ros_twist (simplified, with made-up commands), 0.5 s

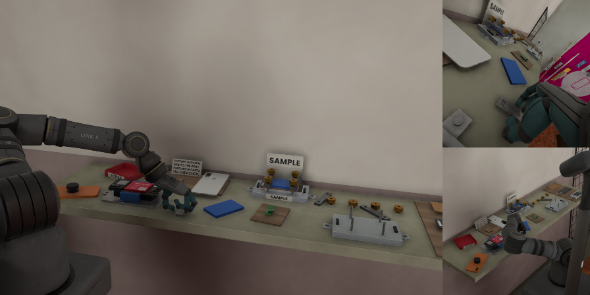R 445 -155 3, 11 0 -99, -2 -100 0, 15, tips 14 20 91, 14 58 92, 5 36 62. Base. Camera -526 -501 512, 93 23 -30, 24 -97 2

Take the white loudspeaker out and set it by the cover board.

twist: {linear: {x: 0.005, y: 0.006, z: 0.064}, angular: {x: -0.03, y: 0.04, z: 0.55}}
gripper: {position: 0.015}
thumb: {thumb_x: 0.000, thumb_y: 0.000, thumb_z: 0.000}
index: {index_x: 0.000, index_y: 0.000, index_z: 0.000}
middle: {middle_x: 0.000, middle_y: 0.000, middle_z: 0.000}
cmd_vel: {linear: {x: 0.000, y: 0.000}, angular: {z: 0.000}}
